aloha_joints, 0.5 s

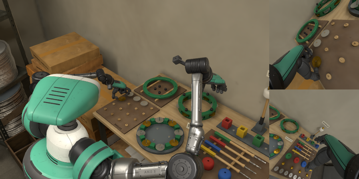R joints 132 59 -75 89 -94 98 -151, 535 -307 417, 0 0 -100, 100 0 0, 96, tips 15 -12 123, 21 106 124, 4 106 125, -13 107 122, -28 104 102. L joints 94 70 -93 94 82 -43 6, 596 330 28, 0 1 -100, -94 35 0, 32, tips 16 -15 108, 16 -79 109, 6 -43 75, -10 -40 66, -22 -39 60. Torso joints 173. Base. Camera -223 -769 1107, 52 61 -60, 73 -68 -6
[1.648, 1.224, -1.622, 1.645, 1.432, -0.749, 0.103, 0.33, 0.016, -0.015, 0.108, 0.016, -0.079, 0.109, 0.006, -0.043, 0.075, -0.010, -0.040, 0.066, -0.022, -0.039, 0.060, 2.301, 1.025, -1.304, 1.554, -1.643, 1.719, -2.627, 1.00, 0.015, -0.012, 0.123, 0.021, 0.106, 0.124, 0.004, 0.106, 0.125, -0.013, 0.107, 0.122, -0.028, 0.104, 0.102, 0.173, 0.000, 0.000, 0.000]

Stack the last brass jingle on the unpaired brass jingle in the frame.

[1.617, 1.213, -1.630, 1.633, 1.415, -0.714, 0.110, 0.33, 0.015, -0.015, 0.109, 0.015, -0.080, 0.109, 0.006, -0.043, 0.075, -0.010, -0.039, 0.065, -0.021, -0.039, 0.060, 2.300, 1.025, -1.304, 1.554, -1.643, 1.719, -2.627, 1.00, 0.015, -0.012, 0.123, 0.021, 0.106, 0.124, 0.004, 0.106, 0.125, -0.013, 0.107, 0.122, -0.028, 0.104, 0.102, 0.173, 0.000, 0.000, 0.000]
